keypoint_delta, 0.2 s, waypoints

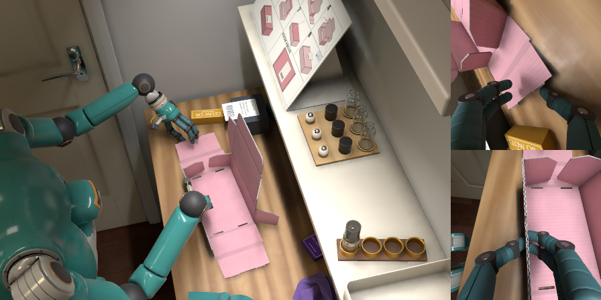R -182 1549 999, -6 86 51, 94 -12 32, 0, tips 0 -6 143, 12 8 146, -12 7 145. L -221 1560 1280, 52 79 -31, -68 61 41, 45, tips 0 32 145, 12 -30 146, -12 -30 147. Base. Camera 1595, -5 79 62, 100 6 0

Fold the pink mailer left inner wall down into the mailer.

R498513502500502497500502497t500522487i500480491m500482492 L505501490502499498496504502t500499500i500500500m500501500 B500500499
